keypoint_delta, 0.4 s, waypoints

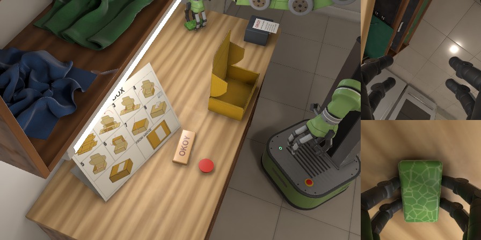R 80 1125 1440, 0 100 0, 52 0 -86, 52, tips 18 -34 146, 18 34 146, -18 34 146, -18 -34 146. L 427 1001 614, -27 95 -15, 95 29 13, 77, tips 18 47 146, 18 -46 146, -18 -46 147, -18 47 147. Base. Camera 1999, 0 81 59, 100 0 0

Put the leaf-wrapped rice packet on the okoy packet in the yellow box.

R499496500510501484491501515t500530490i500459484m500460484r500541484 L500500500503501501495499500t500499500i500500500m500500500r500500500 B500500500
